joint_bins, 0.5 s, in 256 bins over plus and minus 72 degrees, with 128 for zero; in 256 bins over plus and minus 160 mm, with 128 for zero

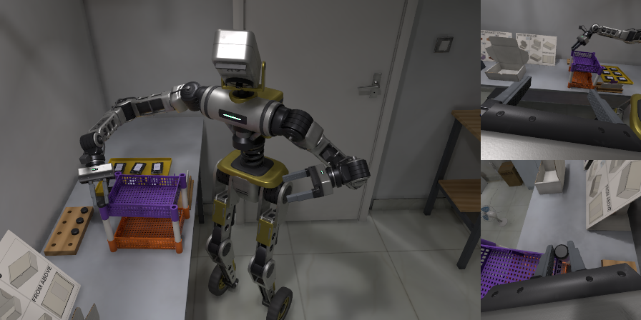R joints 57 62 -56 96 -86 54 -26, 540 -245 231, 46 54 -71, 76 -65 0, 26. L joints -30 36 65 132 -55 83 -53, 274 310 345, 56 -79 -27, -83 -54 -14, 110. Torso joints 473. Base. Camera 1125 687 1070, -70 -45 -56, -54 84 -1

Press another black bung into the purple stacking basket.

128 129 128 129 129 129 128 112 128 128 128 128 128 128 128 255 128 128 128 128
